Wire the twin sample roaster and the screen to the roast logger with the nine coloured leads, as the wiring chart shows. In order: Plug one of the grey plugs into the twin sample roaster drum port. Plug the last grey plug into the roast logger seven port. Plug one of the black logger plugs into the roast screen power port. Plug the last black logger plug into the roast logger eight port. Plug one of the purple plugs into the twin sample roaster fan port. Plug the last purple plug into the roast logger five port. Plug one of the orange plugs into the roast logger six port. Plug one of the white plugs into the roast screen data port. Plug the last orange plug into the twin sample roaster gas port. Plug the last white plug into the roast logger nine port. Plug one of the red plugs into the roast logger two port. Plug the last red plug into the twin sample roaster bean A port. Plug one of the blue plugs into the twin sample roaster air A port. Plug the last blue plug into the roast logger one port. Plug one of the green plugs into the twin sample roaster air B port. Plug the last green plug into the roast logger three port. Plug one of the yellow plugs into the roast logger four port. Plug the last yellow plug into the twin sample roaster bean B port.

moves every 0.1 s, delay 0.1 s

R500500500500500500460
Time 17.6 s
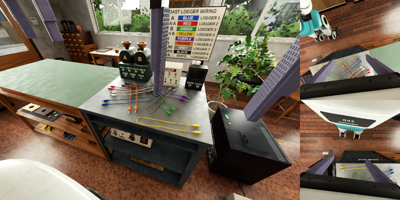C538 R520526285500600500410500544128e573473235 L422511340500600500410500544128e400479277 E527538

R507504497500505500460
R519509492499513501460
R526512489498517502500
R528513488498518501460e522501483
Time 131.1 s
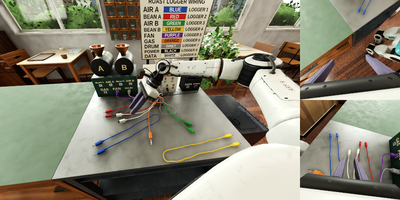C540 R475599347441579482471500596031e582535328 L383572240509597524593500464128e385536155 E471540

hold
hold
R489503495500498500495
R477508490500497500500e482499506
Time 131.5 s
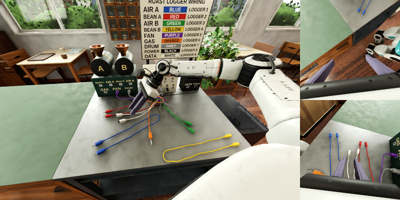C540 R475599347441579482470500595031e582535328 L383572240509597524593500464128e385536155 E471540

R473512488500497500500
R476513490500498500500
R483514493
R489514496
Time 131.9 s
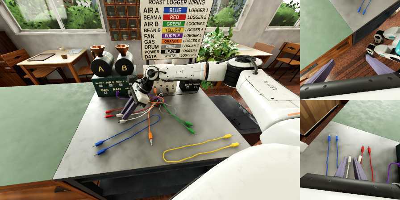C540 R464605343442579479466501594026e573537331 L383573240510597524593500464128e385536154 E471540

R494515497501499500500
R496514499
R498509499
hold
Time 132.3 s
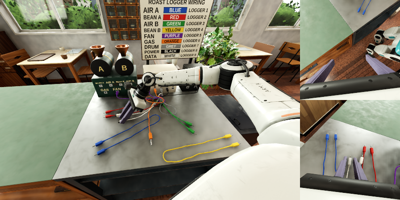C540 R461611342443579479465500594026e569540332 L383573240509597524593500464128e385536154 E471540

hold
R500500500500500501474
hold
hold
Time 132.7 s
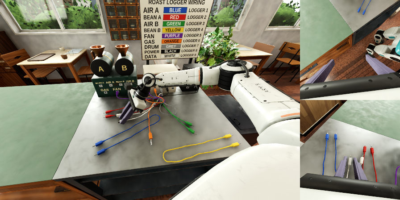C540 R461611342442579479465500594026e569540332 L383573240510597524593500464128e385536154 E471540

hold
hold
hold
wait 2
R493496497497502498500
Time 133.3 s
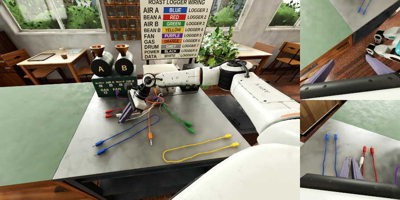C540 R461611341442579479465500594011e569540332 L383573240510597524593500464128e385536154 E471540

R485493493493503497500
R481493490491503497500
R480494490490503497500
R480496490487503497500
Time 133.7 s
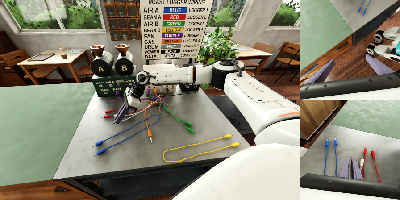C540 R455609338445579473469511594011e563540333 L383573240509597524593500464128e385536154 E471540

R480497490485503496500
R480499490484503496500
R480499490484504496500
R480500490485504496500
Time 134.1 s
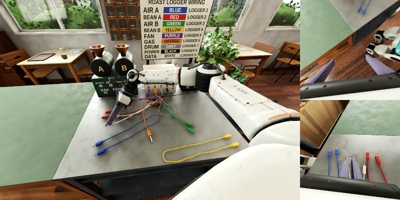C540 R446608334448574457475535590011e550543333 L383573240509597524593500464128e385536154 E471540

R479500490485503496500
R479501489485503497500
R479502490486504498500
R482502491488504498500
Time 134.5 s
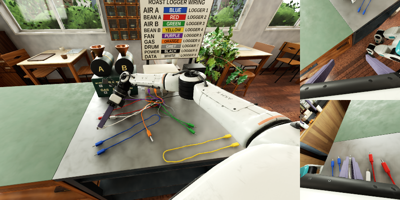C540 R437608329449565443482556581011e536548330 L383573240509597524593500464128e385536154 E471540

R485502492491503498500
R490501495495502499500
R496501498
hold
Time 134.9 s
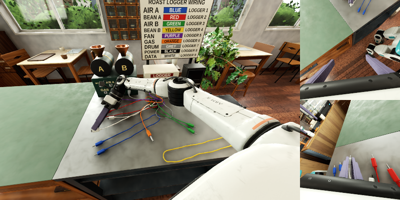C540 R432608327449559438486566574011e526552326 L383573240509597524593500464128e385536154 E471540

hold
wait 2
R500502500
R500504500
R499505500
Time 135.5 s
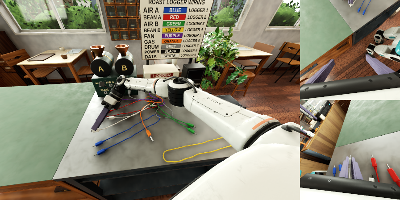C540 R432609327449559438486566574011e526553326 L383573240510597524593500464128e385536154 E471540

R499504500500500500510
R499502500500500500506
R500501500
hold
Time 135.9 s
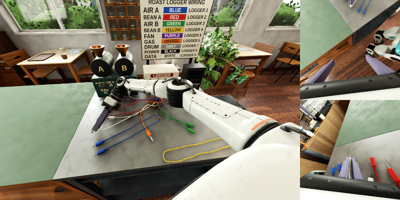C540 R432610327449559438486566574011e525554325 L383573240509597524593500464128e385536154 E471540

R500501500501500500504
R500500501503500500500
R500499503506500501500
R500499504509500502500
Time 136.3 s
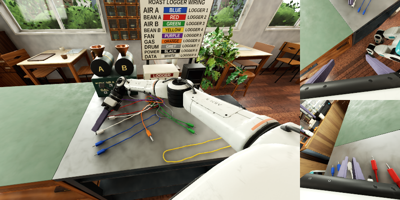C540 R432611327449561439486564575017e526553326 L383573240510597524593500464128e385536154 E471540

R499499504511500502500
R499500504512500502500e515486507
R499501505512500502500e512486506
R500501505509500502500
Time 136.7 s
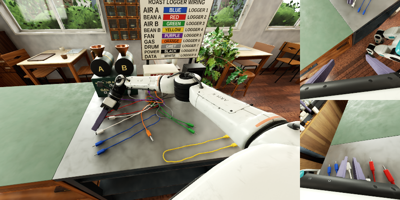C540 R431610329447568449484551585020e533548329 L383573240510597524593500464128e385536154 E471540

R500499504507500502511
R500493502508500502500
R501487500510500502500
R507484500513500502500
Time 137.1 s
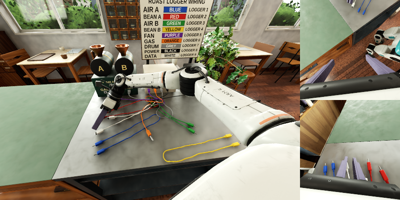C540 R431609330445573459483538591020e537544331 L383572240510597524593500464128e385536154 E471540

R514483500515500502500
R521485500516500503500
R525488500515500503500
R522491499512499502500
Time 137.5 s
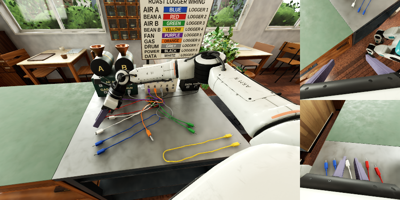C540 R437602330442578477482516597031e548532333 L383572240510597524593500464128e385536155 E471540

R517494498509499501500
R510496499505500501500
R505498500503500500500
hold
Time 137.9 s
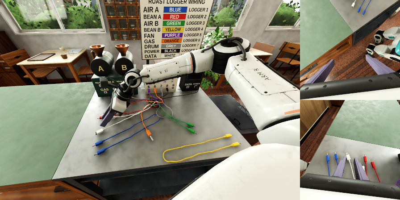C540 R445599330439578488482501598031e558524332 L383572240510597524593500464128e385536155 E471540

hold
R500500500
hold
hold
R498502499500495500497
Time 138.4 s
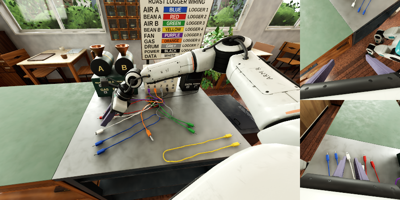C540 R445599330440579489482500598031e558524332 L383572240510597524593500464128e385536155 E471540

R496504498500490500500
R494506498500486500500
R493507498500484500500
R492508497500484500500
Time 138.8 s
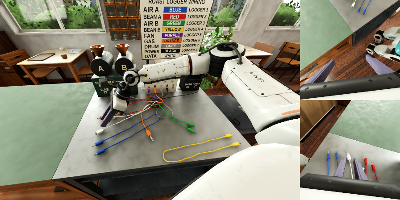C540 R444600329442579481469500595028e555529333 L383572240509597524593500464128e385536155 E471540

R492508497500484500500
R493510496500485501500
R493512497500487501500
R494514497500491500500
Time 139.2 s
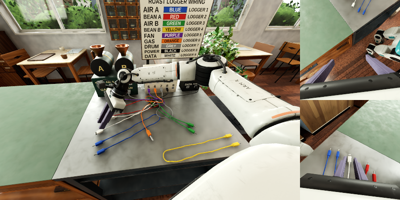C540 R440604328448579467446500584028e547537333 L383572240509597524593500464128e385536155 E471540

R496515497500496500500
R497515498500499500500
R498514499
R498508500e498500499
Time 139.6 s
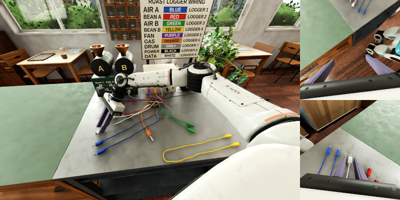C540 R438610327451579462439500579028e542542332 L383572240509597524593500464128e385536155 E471540

hold
R500500500
R501501500500500500472
hold
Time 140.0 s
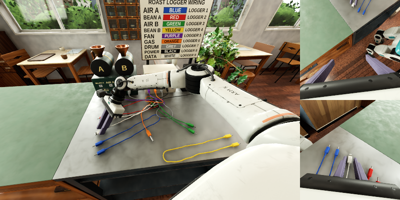C540 R438613327451579462439500579028e541543332 L383573240510597524593500464128e385536154 E471540

hold
hold
hold
hold
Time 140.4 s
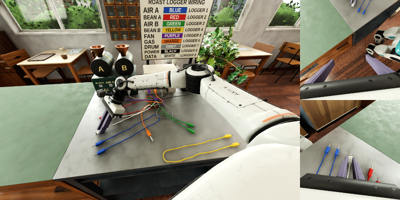C540 R438613327451579462439500579017e541543332 L383573240510597524593500464128e385536154 E471540

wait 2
R503486502500501500500
R507471504500504500500
R513461508501509500500
R520459511500514500500
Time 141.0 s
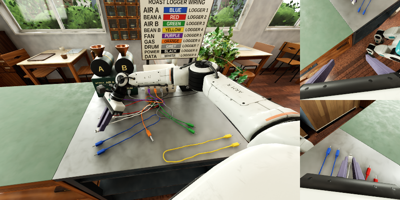C540 R440607328450579464442500581017e545540332 L383573240510597524593500464128e385536154 E471540

R528466514499517500500
R535478516499518500500
R539486518500518499500e548482492
R541490519500518499500e546484489
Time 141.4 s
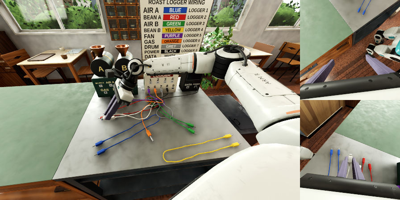C540 R452592334442579478464500593017e563529332 L383573240510597524593500464128e385536154 E471540

R543493519499518500500e546489486
R544495520499518500500
R545497520500518499500
R545497520500518499500
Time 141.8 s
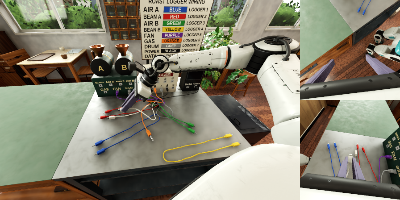C540 R471588342438578495492500600017e584523326 L383572240510597524593500464128e385536155 E471540

R546498520500518499500
R546499521500518499500
R546499521500518500500
R547500520500518500500
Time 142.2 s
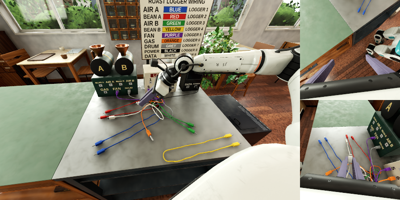C540 R491587352439578512520500598017e602526316 L383572240510597524593500464128e385536155 E471540

R547500521500518499500
R546501521499518499500
R546500521500518499500
R546501522500519499500
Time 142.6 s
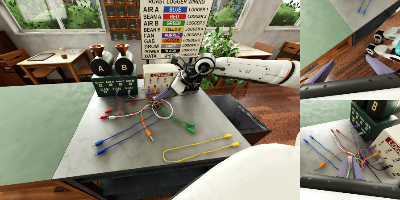C540 R512587361445579528546501589017e615533305 L383572240510597524593500464128e385536155 E471540

R546501522500519500500
R546501522500518500500
R545502522500518499500
R544503522500519499500
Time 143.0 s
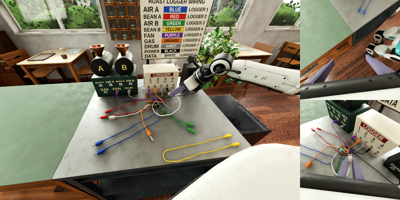C540 R533587370455578543569501572017e622539295 L383572240510597524593500464128e385536155 E471540

R544503523500519500500e505510489
R543503524500519500500e503510491
R541505525500518499500
R539507527501518499500
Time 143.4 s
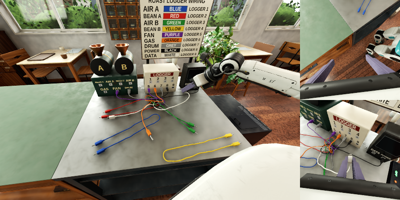C540 R552588381469579553587501549017e624543290 L383572240510597524593500464128e384536155 E471540

R534513530501519499500 L500501500
R527516533500518500500
R519519531500515500500
R512520526501511499500
